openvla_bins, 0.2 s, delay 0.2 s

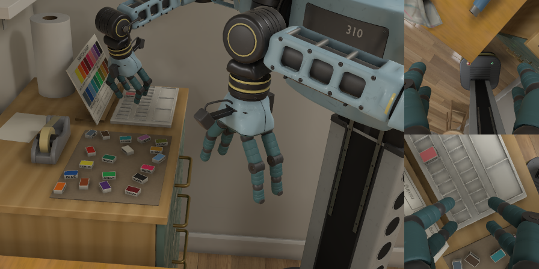R -193 -114 1312, 9 69 71, 88 28 -39, 41, tips 19 -29 131, 19 28 131, -19 28 131, -19 -28 131. L 59 56 757, -5 87 49, -59 -43 68, 112, tips 19 66 131, 19 -66 131, -19 -66 131, -19 66 131. Base. Camera 1446, 6 -87 -49

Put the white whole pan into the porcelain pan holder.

132 151 101 127 148 139 93 128 128 128 128 128 128 128 128 128 128 128 128 128 128 128 128 128 128 255 128 128 128 128 128 128 128 128 128 128 128 128 128 128 128
